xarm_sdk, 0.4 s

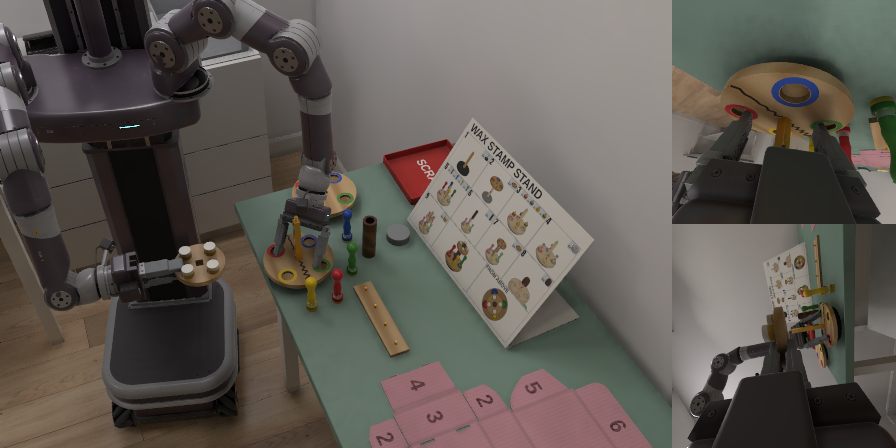R 448 163 168, -13 99 0, 0 0 -100, 11. L 328 407 45, 50 -28 -82, 50 87 1, 86. Base. Camera 1444 370 1279, -70 8 -71, 11 99 0
right.set_servo_cartesian([448.5, 163.2, 168.3, -90.1, 0.3, 7.4])
right.set_gripper_position(99)
left.set_servo_cartesian([327.7, 407.3, 44.9, 179.5, 35.1, 149.8])
left.set_gripper_position(778)
base.move(0.0, 0.0, 0.0)

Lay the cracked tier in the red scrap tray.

right.set_servo_cartesian([449.4, 164.1, 168.1, -90.0, 0.3, 7.4])
right.set_gripper_position(0)
left.set_servo_cartesian([329.0, 408.5, 49.5, 179.3, 34.9, 149.6])
left.set_gripper_position(689)
base.move(0.1, 0.0, 0.0)
